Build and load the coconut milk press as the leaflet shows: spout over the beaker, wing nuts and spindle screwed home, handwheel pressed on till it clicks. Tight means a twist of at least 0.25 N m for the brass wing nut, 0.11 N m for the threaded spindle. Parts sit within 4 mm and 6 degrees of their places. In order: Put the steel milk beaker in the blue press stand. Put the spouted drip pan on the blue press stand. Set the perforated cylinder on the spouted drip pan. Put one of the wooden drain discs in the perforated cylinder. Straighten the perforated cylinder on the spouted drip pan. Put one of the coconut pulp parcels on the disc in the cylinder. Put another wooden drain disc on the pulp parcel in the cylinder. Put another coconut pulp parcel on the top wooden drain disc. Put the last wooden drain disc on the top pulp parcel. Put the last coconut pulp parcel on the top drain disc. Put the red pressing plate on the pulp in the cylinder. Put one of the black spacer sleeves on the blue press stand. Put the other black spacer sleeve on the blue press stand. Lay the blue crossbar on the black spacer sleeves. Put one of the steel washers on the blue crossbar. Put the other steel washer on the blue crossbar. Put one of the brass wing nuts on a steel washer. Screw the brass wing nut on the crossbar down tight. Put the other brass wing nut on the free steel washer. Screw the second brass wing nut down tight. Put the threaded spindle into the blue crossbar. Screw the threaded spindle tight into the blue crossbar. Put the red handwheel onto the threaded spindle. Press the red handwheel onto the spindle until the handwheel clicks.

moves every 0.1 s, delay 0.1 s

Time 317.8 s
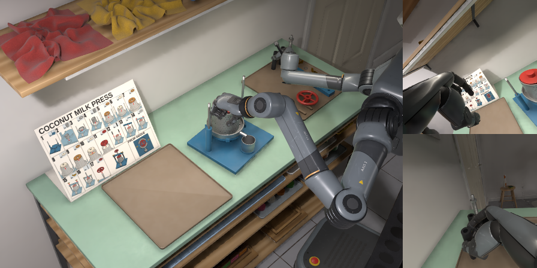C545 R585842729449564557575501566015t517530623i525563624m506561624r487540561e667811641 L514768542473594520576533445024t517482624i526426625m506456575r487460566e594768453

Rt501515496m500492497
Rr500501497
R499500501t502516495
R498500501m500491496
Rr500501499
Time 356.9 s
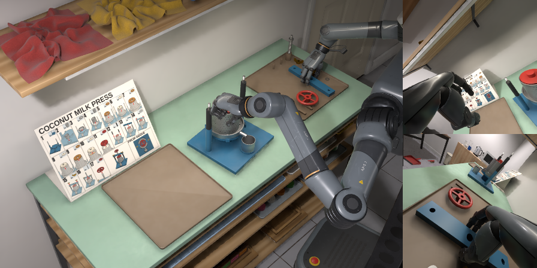C545 R624857703499600498422498437048t516515624i526579625m506579625r487540567e705772675 L514767542473594520576533445024t517482624i526426625m506456575r487460566e594768453

Ri500495500m500494500
Rt500501500i499494500m500494500
R500500500t500499500i499494500m500499500
Rt500502500i500499500m500498499
Rt501513498i500496499m500495498r500500499
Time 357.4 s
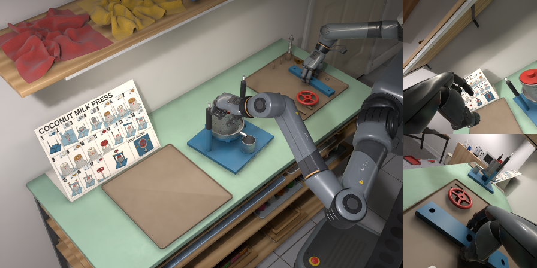C545 R624857703499600498422498437038t516517624i526572625m506572625r487540567e705772675 L514767542473594520576533445024t517482624i526426625m506456575r487460566e594768453

Rt502523495i499492498m500490497r500500497
Rt503528492i499487496m500487495
Ri499487497r500500497
Rt503527492i499486496m500485495r500500497
Ri499486497r500500497
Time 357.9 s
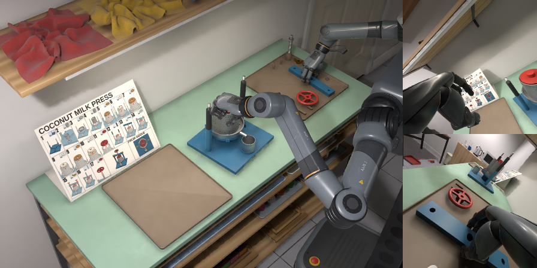C545 R624858703499600498423498437034t516521623i526572625m506572625r487540563e705772675 L514767542473594520576533445024t517482624i526426625m506456575r487460566e594768453

Rr500500497
hold
Rr500501497
Rt501514497i499493498m500493498r500500499
Rt500501500i500500499m500499500r500500501
Rt500499500i500501500m500501500
Rt500499500i500502500m500502500
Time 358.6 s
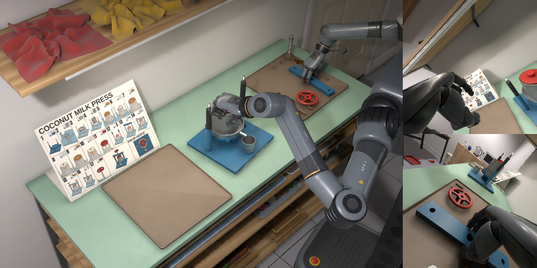C545 R624857703499600498423498437036t516520624i526572624m506572625r487540559e705772675 L514767542473594520576533445024t517482624i526426625m506456575r487460566e594768453

Rt500499500i500502501m500502500
Rt500498500i500503500m500503500
Rt500495500i500505500m500505500r500500503
Rt500496500r500500504
Rt501498500r500500505
hold
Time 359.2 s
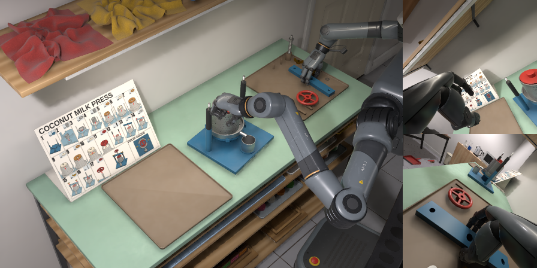C545 R624857703499600498422498437048t516514624i526579625m506579625r487540564e705772675 L514767542473594520576533445024t517482624i526426625m506456575r487460566e594768453

Rr500500502
Rr500500501
Rr500500501
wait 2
Rt500505500i500495500m500494500
hold
Rt500505500i500495500m500494500
Rt500504500i500495500m500494500
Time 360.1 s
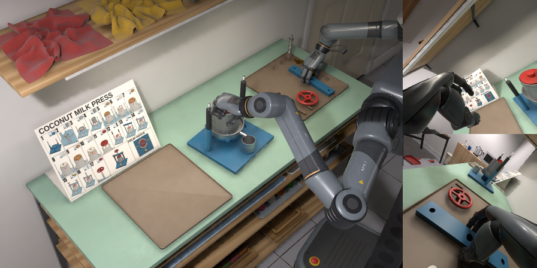C545 R624857703499600498422498437040t517518624i526575625m506574625r487540567e705772675 L514767542473594520576533445024t517482624i526426625m506456575r487460566e594768453

Rt500499500i500495500m500499500
Rt500500499i500499500m500499499
Rt500510498i500496499m500495498r500500499
Rt501521496i499492498m500490497r500500497
Rt502527493i499488497m500487496
Ri499488497m500487496r500500497
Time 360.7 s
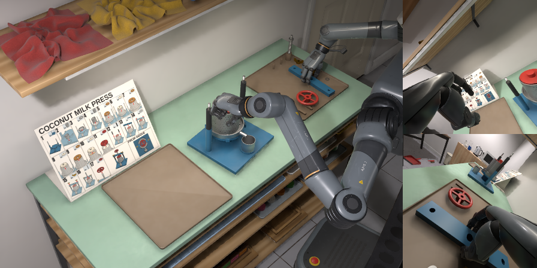C545 R624857703499600498422498437035t517521623i526572625m506572625r487540564e705772675 L514767542473594520576533445024t517482624i526426625m506456575r487460566e594768453

Rt503526493i499487497m500486496r500500497
Rr500500497
Rr500500497
hold
Rm500486495r500501497
R500498500
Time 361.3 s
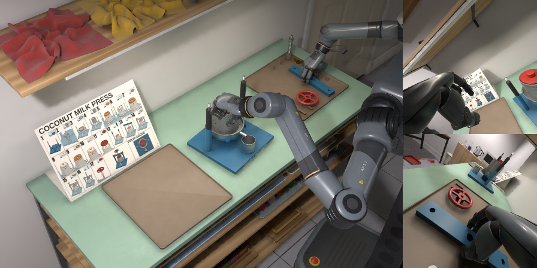C545 R624857703499600498422498437034t517521623i526571625m506572625r487540560e705772675 L514767542473594520576533445024t517482624i526426625m506456575r487460566e594768453

R500494500
R500487500r500501498
R499480500
R495474495501502500500
R487468488500505499500
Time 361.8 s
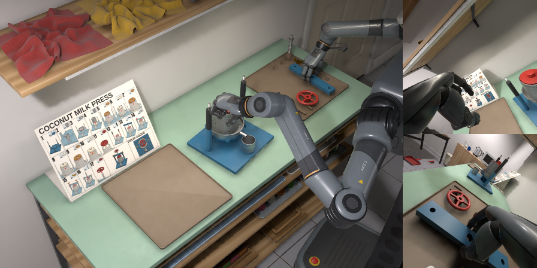C545 R624853704499600498422498437034t517521623i526571625m506571625r487542557e706770676 L514767542473594519576533444024t517482624i526426625m506456575r487460566e594768453

R479464481500509498500
R472461476501512498500
R470461473501513498500
R470461473500513499500e499481503
R470461472500514498500e494482504
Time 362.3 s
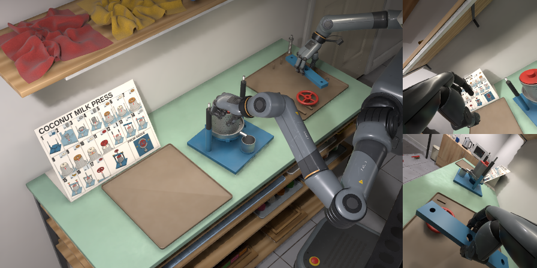C545 R612835694503600499413502451034t517521623i526571625m506571625r487542556e709760677 L514767542473594519576533445024t517482624i526426625m506456575r487460566e594768453

R470461473500514498500
R470460473501513499500
R470460473501513498500
R470460472500514498500
R470461473500514499500
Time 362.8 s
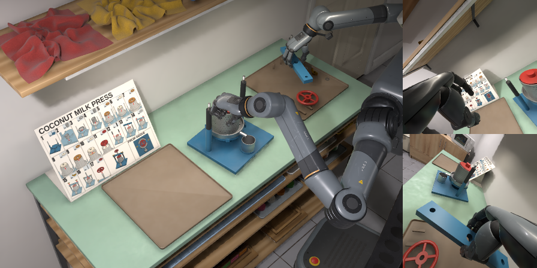C545 R595813678507600499403507476034t517521623i526571625m506571625r487542556e702754679 L514767542473594519576533445024t517482624i526426625m506456575r487460566e594768453

R469461473500513499500
R469461473500513498500
R468463471501514498500
R467466470501514498500
R465470468500514498500
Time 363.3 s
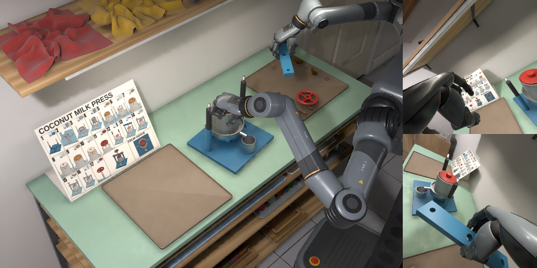C545 R578793663510599498401511502034t517521623i526571625m506571625r487542556e683754681 L514767542473594519576533445024t517482624i526426625m506456575r487460566e594768453

R462477466500514498500e447495493
R460485465500514498500e445495488
R459491464500514498500e445496483
R459495463499514499500e448498479
R460497463499513499500e449498474
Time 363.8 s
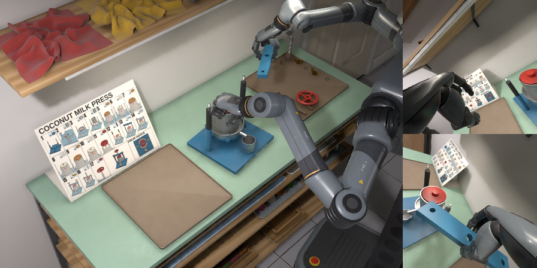C545 R559785647514599495404515525034t517521623i526571625m506571625r487542556e659753676 L514767542473594519576533445024t517482624i526426625m506456575r487460566e594768453

R459498463499513499500e450496469
R459499463500513499500e454493465
R459499463500513499500e456491460
R459499463499513499500e457490454
R460499465499513499500
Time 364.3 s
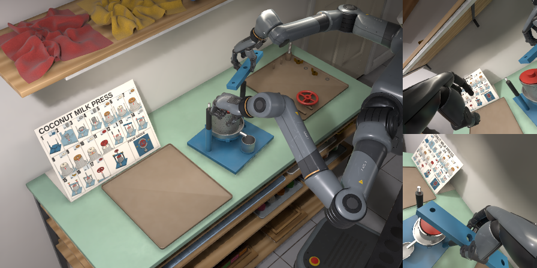C545 R535785626516598490415519549034t517521623i526571625m506571625r487542556e628749654 L514768542473594519576533445024t517482624i526426625m506456575r487460566e594768453

R463501467500513499500
R472507475500510499500
R485514486
R494514496500502501500
R499507501
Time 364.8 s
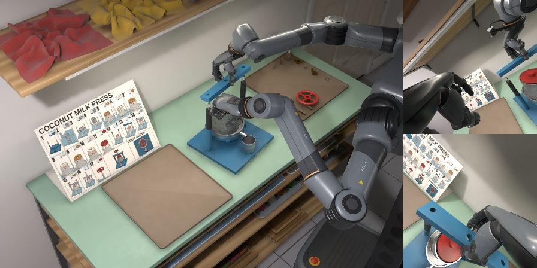C545 R520789612517598487425521563034t517521623i526571625m506571625r487542556e617748634 L514768542473594520576533445024t517482624i526426625m506456575r487460566e594768453

R501501501499500501500
hold
hold
R500498500
hold
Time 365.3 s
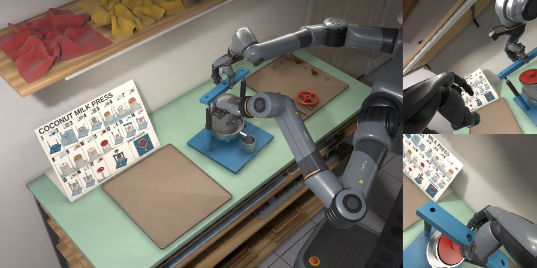C545 R520791612516598486425521563034t517521623i526571625m506571625r487542556e617748634 L514768542473594520576533445024t517482624i526426625m506456575r487460566e594768453

hold
hold
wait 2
R501498500
R502499500
R504502500
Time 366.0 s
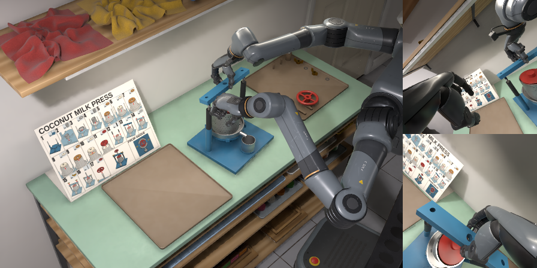C545 R520791612516598486425521563034t517521623i526571625m506571625r487542556e617748634 L514768542473594520576533445024t517482624i526426625m506456575r487460566e594768453

R504504500
R503502500
R502499499500499500500
hold
R502499499
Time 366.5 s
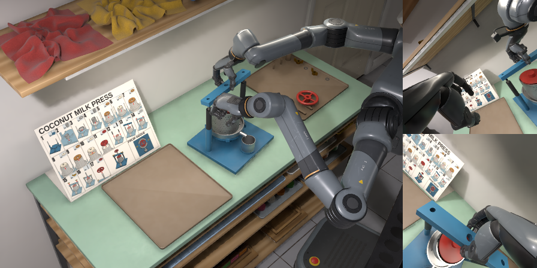C545 R521792612516598486425521562034t517521623i526571625m506571625r487542556e618750636 L514768542473594520576533445024t517482624i526426625m506456575r487460566e594768453

R502499499
R502499499502500502500
R502500498505500505500
R503501498506500507500
R503500499506500507500
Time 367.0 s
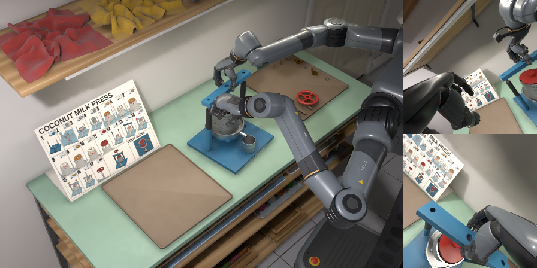C545 R521793611511599491424515563034t517521623i526571625m506571625r487542556e619751639 L514768542473594520576533445024t517482624i526426625m506456575r487460566e594768453

R502500499505501507500e503499508
R502503498505500507500
R502503498504500505500
hold
hold
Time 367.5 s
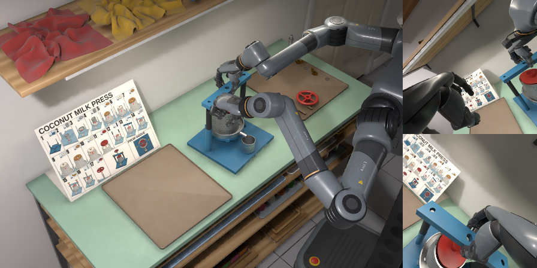C545 R522795611500600499423501564034t517521623i526571625m506571625r487542556e621752642 L514768542473594520576533445024t517482624i526426625m506456575r487460566e594768453

hold
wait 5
R502497500
hold
hold
hold
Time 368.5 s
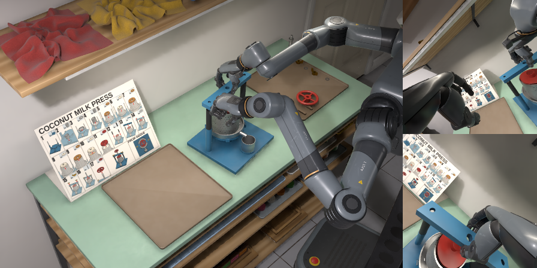C545 R522795611500600499423501564034t517521623i526571625m506571625r487542556e621752642 L514768542473594520576533445024t517482624i526426625m506456575r487460566e594768453

R501500499
R501502499
R501502499
R500501500
R500500500500500501500
hold
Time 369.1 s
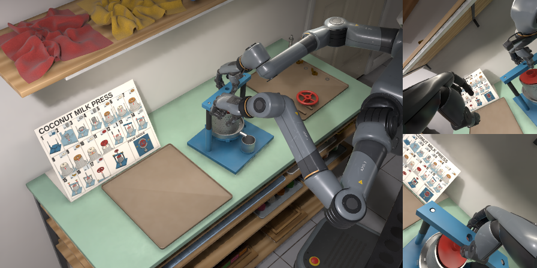C545 R522796611500600499423501564034t517521623i526571625m506571625r487542556e621753642 L514768542473594520576533445024t517482624i526426625m506456575r487460566e594768453

hold
R500499501
hold
R501500499
R502504499
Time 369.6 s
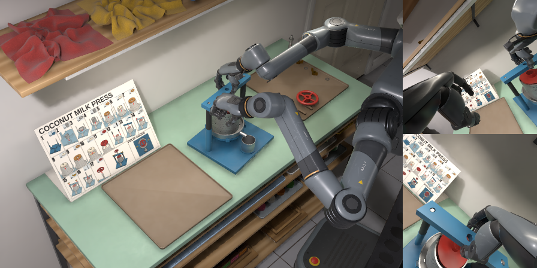C545 R522797611500600499423500564034t517521623i526571625m506571625r487542556e621753642 L514768542473594520576533445024t517482624i526426625m506456575r487460566e594768453

R501508499
R501505500
hold
hold
R501500500t501513497i500493498m500493498
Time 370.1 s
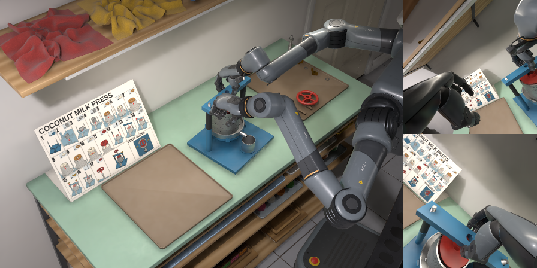C545 R522800611499600499423500564035t517520623i526571625m506571625r487542556e621754642 L514768542473594520576533445024t517482624i526426625m506456575r487460566e594768453

Rt500499500i500499500m500499500
Ri500501500m500501500
Rt500499500i500502500m500502500
Rt500499500i500502500m500502500
Rt500498500i500503500m500503500
Rt500493500i501508500m500508500r500499504
R500500500t500494500i501507500m500507500r500499505
Rt500496500r500500506
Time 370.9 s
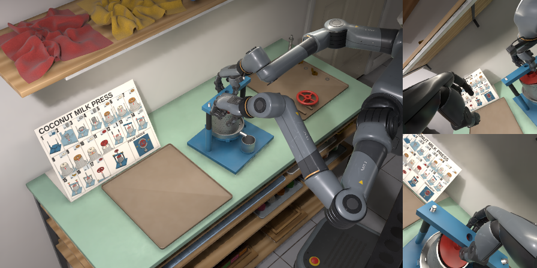C545 R522800611500600499423500564047t517515624i526578625m506579625r487541558e621754642 L514768542473594520576533445024t517482624i526426625m506456575r487460566e594768453

Ri500501500r500499506
Rr500499505
hold
Rr500500502
hold
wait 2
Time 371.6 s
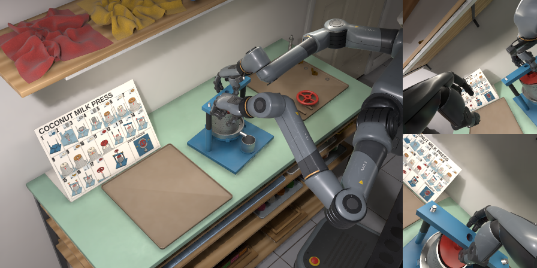C545 R522800611500600499423500564053t517512623i527581625m506581625r487540567e621754642 L514767542473594520576533445024t517482624i526426625m506456575r487460566e594768453

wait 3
R499494500
R500487501
R501479501
R504474502
R516473508500502500500
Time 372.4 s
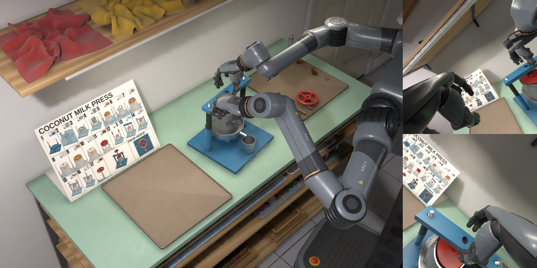C545 R522793611499600499423500564053t517512623i527581625m506581625r487540567e621752642 L514768542473594520576533445024t517482624i526426625m506456575r487460566e594768453

R529475515500503500500e514488527
R538479520500504499500e522491533
R544485522500504499500
R546494523500504499500
R545500523500504499500
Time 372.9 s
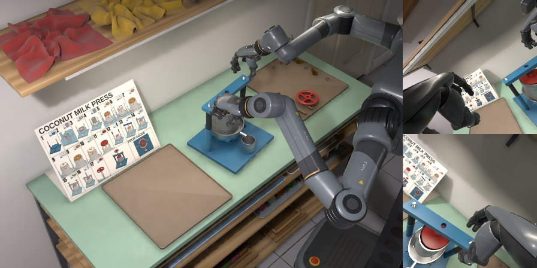C545 R542782621499600500428499569053t517512623i527581625m506582625r487540567e633749659 L514767542473594520576533444024t517482624i526426625m506456575r487460566e594768453

R544509522500504499500
R542518521500505499500
R536530518500505499500e529514519
R529538515500505499500e525514514
R524543512500504499500
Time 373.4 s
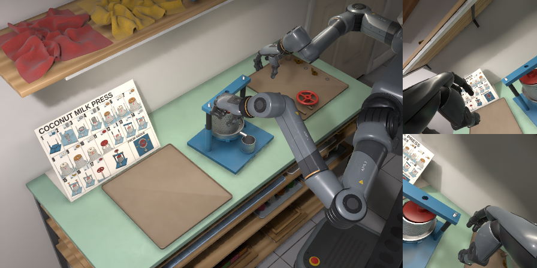C545 R562793631499600500434499575053t517512623i527581625m506582625r487540567e650756671 L514767542473594520576533444024t517482624i526426625m506456575r487460566e594768453

R520543509500504499500
R515535507500503499500
R511525505500502499500
R506514503
hold
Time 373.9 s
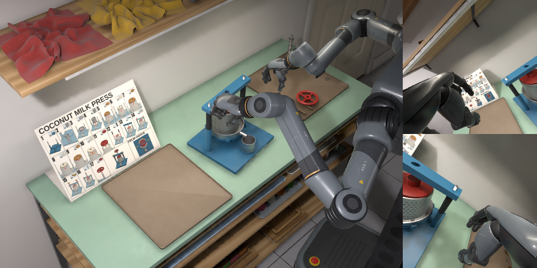C545 R570810635500600499437500578053t517512623i527581625m506582625r487540567e657763673 L514767542473594520576533445024t517482624i526426625m506456575r487460566e594768453

R500500500
hold
R500499500
R500494500e500493501 L500495500e501496500
R500487500e500485501 L500487500e501488500
R500479500e500478500 L500479500e500480500
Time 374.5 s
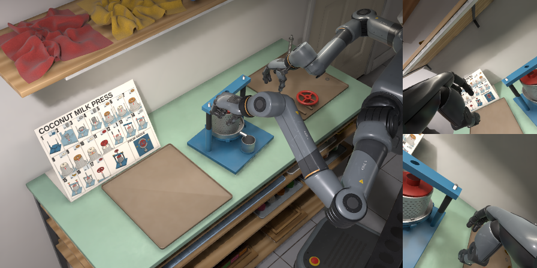C545 R570807635500600499437501578053t517512623i527581625m506582625r487540567e657760674 L514765542473594520576533445024t517482624i526426625m506456575r487460566e594765453

R501475500e500476500 L501474500e500476500
R501473500e500475501 L501472500e499475500
R501474500e500477500 L501474500e499477500
R500478500e500478500 L500479500e501479500
R500486500e500482500 L499486500e503482499
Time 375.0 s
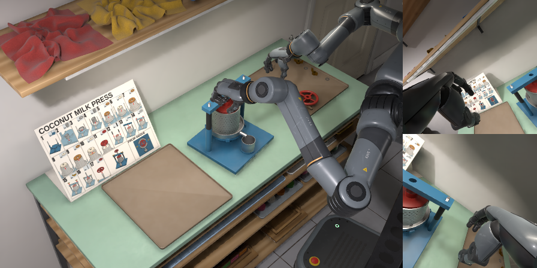C545 R570794635500600500437500578053t517512623i527581625m506582625r487540567e657750674 L514752542473594520576533445024t517482624i526426625m506456575r487460566e594755453

Le502491499
hold
hold
hold
hold
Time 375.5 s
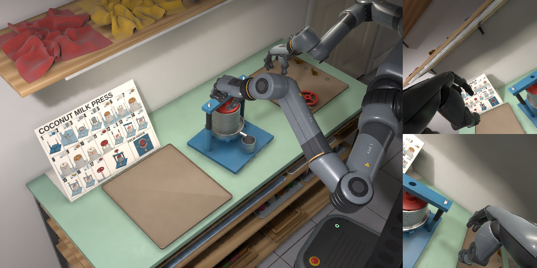C545 R570792635500600499437501578053t517512623i527581625m506582625r487540567e657745674 L514750542473594520576533445024t517482624i526426625m506456575r487460566e594751453

L501499500 B500500502
B500500511
B500500527
R499500498 L500500499 B500500545
L500500497 B500500558
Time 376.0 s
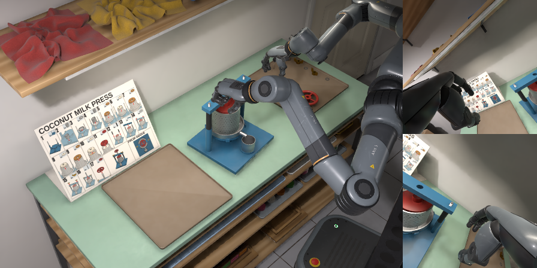C545 R565792628500600499432501573053t517512623i527581625m506582625r487540567e648746672 L515750532472594517580533450024t517482624i526426625m506456575r487460566e601751448

L500500496 B500500566
B500500570
R500500500 B500500571
L501500501 B500500568
B500500558
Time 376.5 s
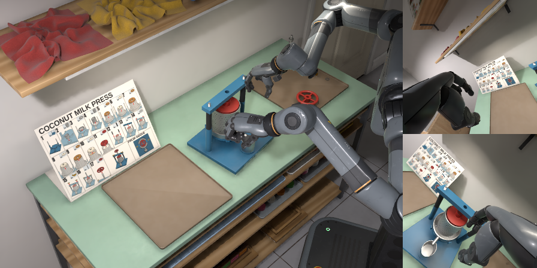C545 R548792598500600500416501554053t517512623i527581625m506582625r487540567e618746662 L525750493468594510590533471024t517482624i526426625m506456575r487460566e629751433

B500500546
R501499501 B500500531
L500499502 B499500514
R500500503 L499499504
hold
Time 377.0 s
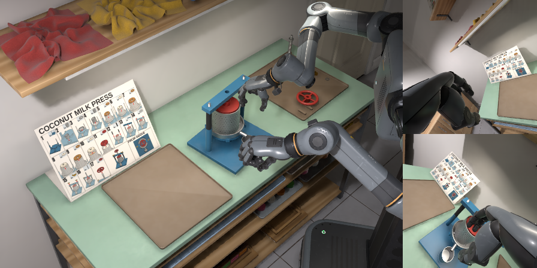C545 R545792585500600500411500545053t517512623i527581625m506582625r487540567e608745657 L532750478467594507592533481024t517482624i526426625m506456575r487460566e642751430

hold
R500500500
hold
hold
hold
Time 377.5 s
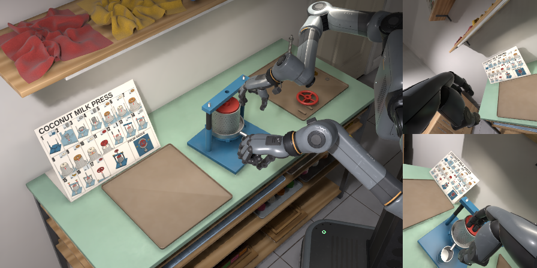C545 R545792586500600500411501545053t517512623i527581625m506582625r487540567e608746657 L532750479468594507592533480024t517482624i526426625m506456575r487460566e641751430

hold
Ri500501500m500499500
Rt500496501i501506501m500491496
Rt500487501i501514501m500477485
Rt500480499i501517500m500468467
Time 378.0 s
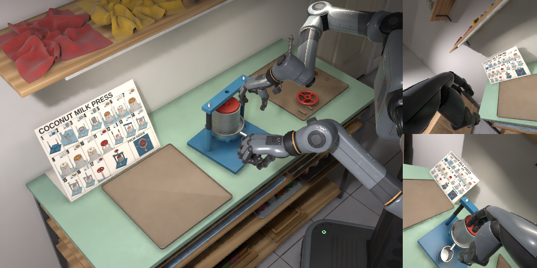C545 R545792586500600500411501545055t517508624i527587626m506571620r487540567e608746657 L532750479468594507592533480024t517482624i526426625m506456575r487460566e641751430

Rt500480498i501516499m500473456
Rt500486497i501511498m500485470
hold
Rm500499494
Ri500501500
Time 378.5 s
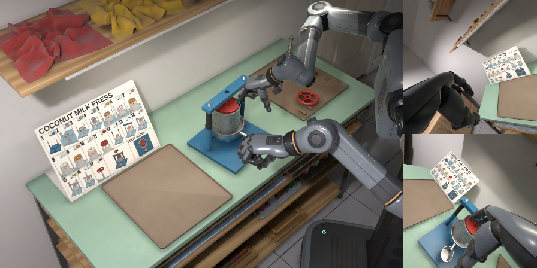C545 R545792586500600500411501545071t516487621i529605624m506544578r487540567e608746657 L532750479467594507592533480024t517482624i526426625m506456575r487460566e641751430

hold
R500500501
R500499502498500499500
R501498504497500498500e506508504
R501497507496499497500e510511507
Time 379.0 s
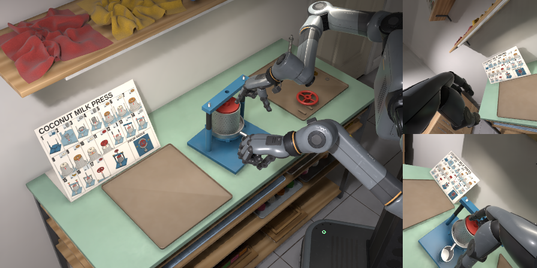C545 R545792586501600498411502545071t516487621i529605624m506544575r487540567e609746657 L532750479468594507592533480024t517482624i526426625m506456575r487460566e641751430

R501496511494499497500e513511509
R501495515493500497500e517513512
R501494519492500497500e520515513
R502493524491499497500e524516514
R502492529491499497500e528516515
